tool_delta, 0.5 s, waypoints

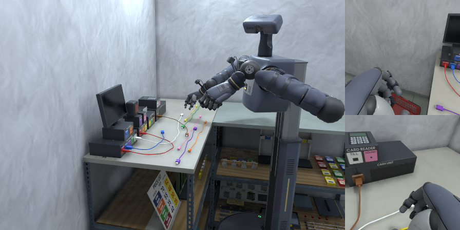R 105 546 2017, -41 87 -28, -56 0 83, 19, tips 15 23 124, 15 70 125, 6 44 74, -10 41 66, -21 39 60. L 150 326 1199, -20 86 46, 91 0 41, 15, tips 17 -26 106, 17 -68 108, 7 -44 74, -10 -40 66, -21 -39 60. Base. Camera 636, 0 29 96, 100 0 0

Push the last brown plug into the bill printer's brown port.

R567400550534500441499t500500500i500500500r500500499l499500500 L500500500t500500500i500500500m500500500r500500500l500500500 B500500500
